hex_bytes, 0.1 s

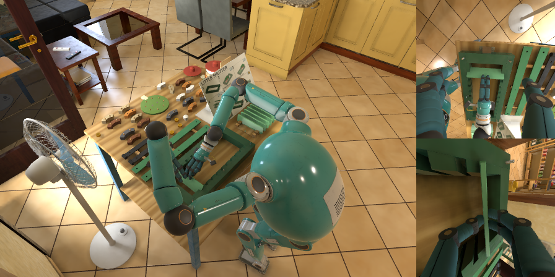R -88 1061 721, -50 66 -56, -43 -75 -50, 2, tips 0 -9 144, 12 10 146, -12 10 146. L -160 878 635, 7 99 7, -76 1 66, 126, tips 0 75 145, 12 -74 147, -12 -74 147. Base. Camera 1122, 0 74 67, 100 0 0

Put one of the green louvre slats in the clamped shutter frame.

8017FC869800800800FFF800800800800800800800800800800800800800800800000800800800800800800800800800800800800
